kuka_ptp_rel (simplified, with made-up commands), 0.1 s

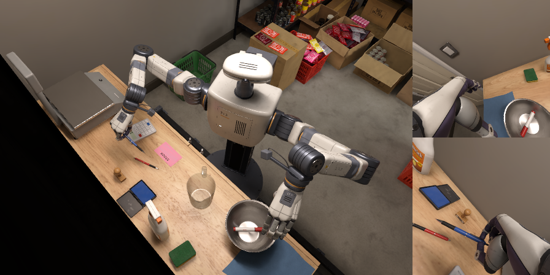R joints 93 107 -72 139 -106 76 -140, 374 -423 140, 6 -11 -99, 99 -15 8, 0, tips 18 35 106, 19 55 108, 7 45 63, -10 43 56, -22 42 51. L joints 133 53 -87 92 94 -97 40, 515 280 389, 0 0 -100, -100 0 0, 96, tips 15 12 123, 21 -106 124, 4 -106 125, -13 -107 122, -28 -104 102. Torso joints 593. Base. Camera 873 216 1270, -49 -23 -84, -45 90 2

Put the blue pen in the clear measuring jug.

R: PTP_REL {A1 0.54, A2 -5.86, A3 3.17, A4 1.24, A5 -0.16, A6 6.29, A7 2.02}
